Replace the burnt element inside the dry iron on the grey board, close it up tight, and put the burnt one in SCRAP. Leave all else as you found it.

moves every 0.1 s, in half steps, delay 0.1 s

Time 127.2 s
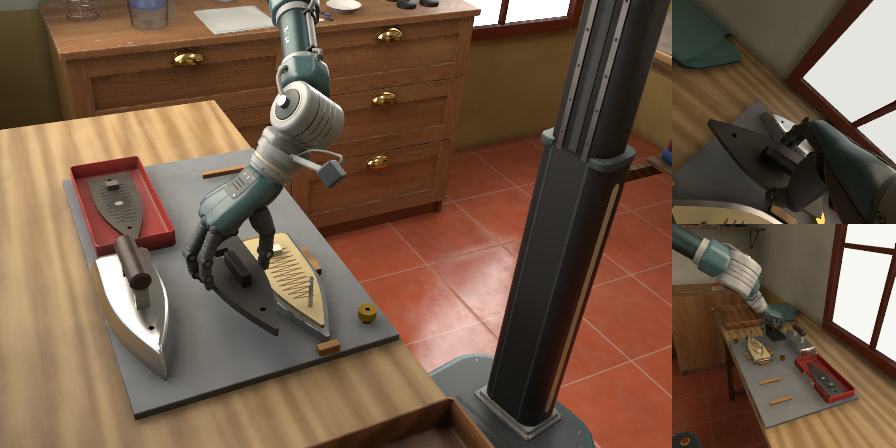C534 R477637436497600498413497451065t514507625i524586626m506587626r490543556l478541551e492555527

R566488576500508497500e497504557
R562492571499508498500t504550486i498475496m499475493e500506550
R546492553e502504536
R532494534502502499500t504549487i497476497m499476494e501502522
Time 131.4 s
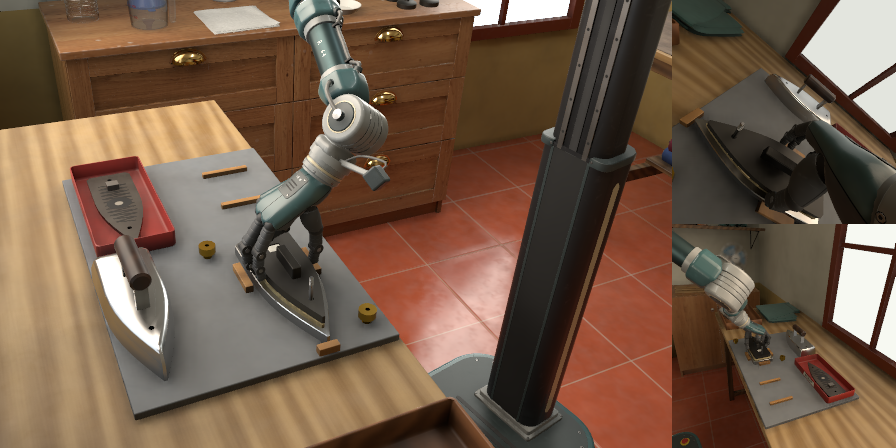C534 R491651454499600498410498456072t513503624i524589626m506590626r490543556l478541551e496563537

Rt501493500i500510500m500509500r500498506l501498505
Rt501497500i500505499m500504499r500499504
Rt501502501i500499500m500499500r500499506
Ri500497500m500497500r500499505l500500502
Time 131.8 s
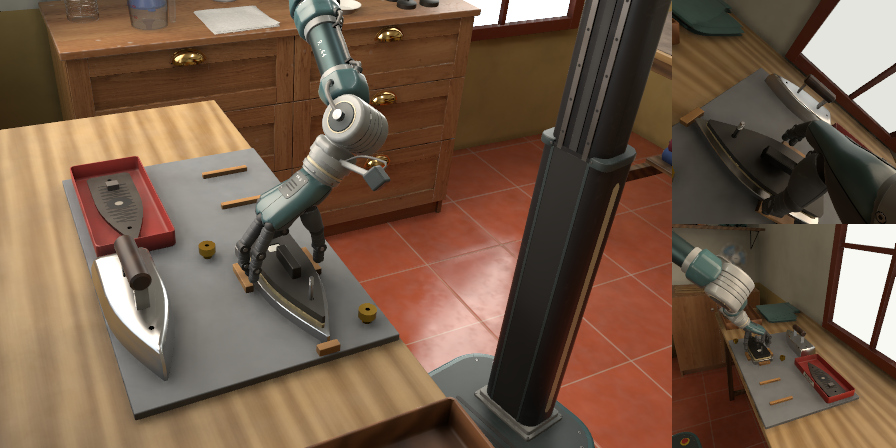C534 R491651454499600498410498456089t514495624i524599626m506599626r490541561l479539555e496563537

Ri500497500m500497500
Rl500500502
Rr500500501
R503498500t500498500i500502500m500502500l501500502
R503490500
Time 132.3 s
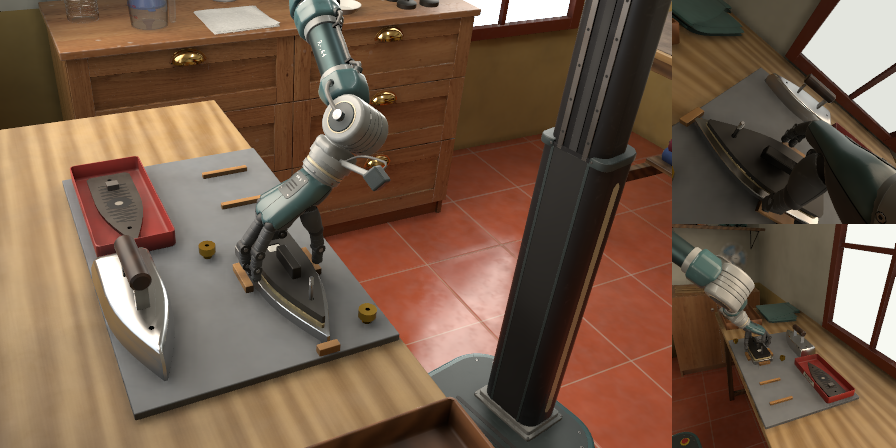C534 R492651454499600498410498456084t515497625i524596625m506596625r490540566l478539558e496563537

R503478500i500502500
R502460499
R502444499
R502428499e478466511
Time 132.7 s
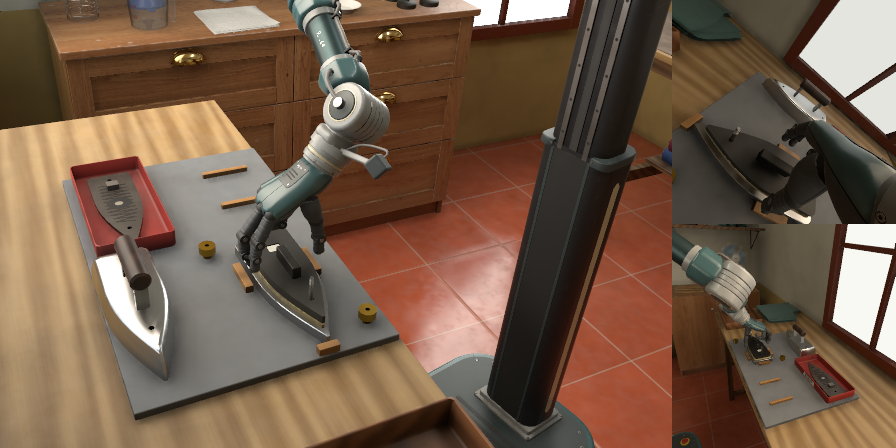C534 R491644454498600498410498456087t515496625i524598625m506598625r490540566l479539559e494560539

R496420498498500501500t500502500i500497500m500497500e475460511
R481426491498500504500t500507500i500491500m500492500
R464442484498500507500t500511500i500488500m500488500
R442462475497500512500t500510500i500488500m500488500
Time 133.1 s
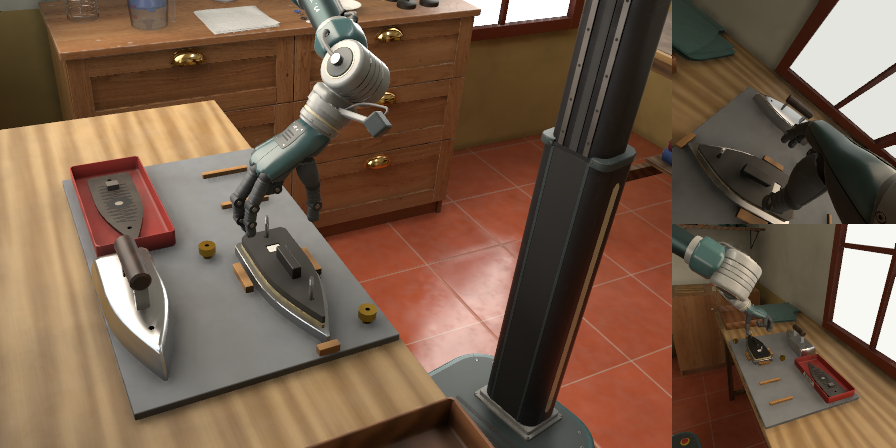C534 R487629452496600496410495456072t515503625i524589625m506590625r490540566l479539559e490553540

R425478468493500518500t500510500i500488500m500488500e492484486
R410490462491502519500t500510500i500495500m500495500
R403496459490502520500t500509500i500495500m500495500
R402500461491502522500t500502500i500497500m500496500e503504470
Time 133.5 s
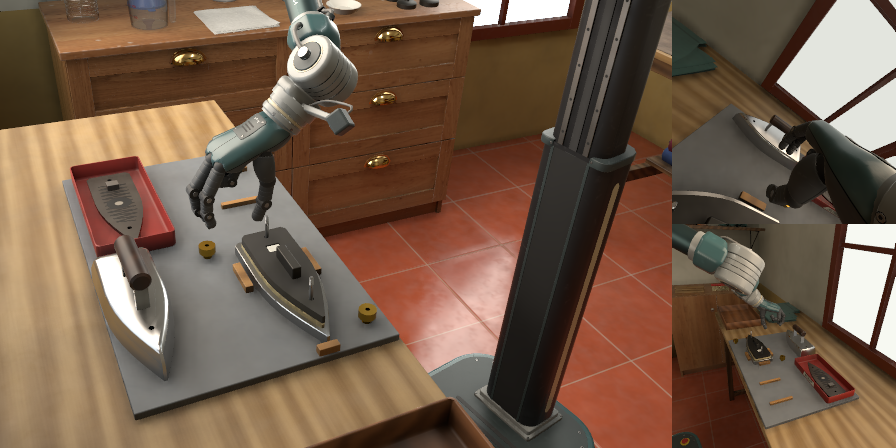C534 R468627445484598491411481457050t515515625i524579625m506580625r490540566l479539559e489551536

R406502463491500522500t501518497i499487498m500487497r500500498l500500498e504504465
R418504466491500519500t500502500i500498500m500498500r501500500l500500501e505506466
R435506473492500513500t500499500r500500501l500500501e507510470
R460506482494500509500r500500501
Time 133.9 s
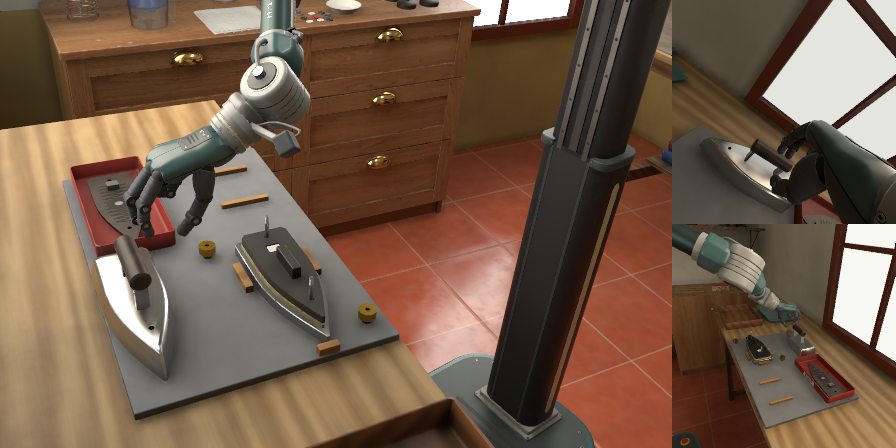C534 R450628438472595486415469459039t515521624i523574625m506574625r491540566l479539560e490552530

R478504491498502507500
R492504496i500501500
hold
hold
